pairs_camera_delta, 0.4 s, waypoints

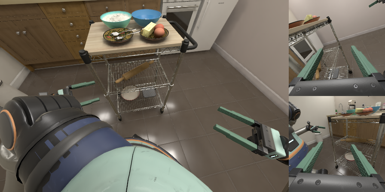R 255 75 322, -80 -45 39, 60 -54 59, 80. L -238 -23 461, 91 -29 29, 37 89 -26, 80. Camera 1160, 0 -57 -83

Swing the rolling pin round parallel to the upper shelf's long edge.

R: position x=+0 y=+22 z=+33 | L: position x=+0 y=+22 z=+32
